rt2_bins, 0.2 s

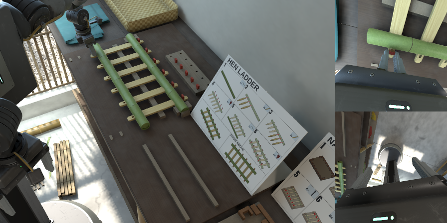R 373 -100 423, 0 0 -100, 0 -100 0, 110. L -124 701 58, 10 14 -99, 83 -56 0, 15. Base. Camera 818 -300 1092, -32 59 -74, 88 48 0

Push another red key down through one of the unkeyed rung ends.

0 128 128 128 128 128 128 0 128 128 124 128 128 128 254 128 128 128
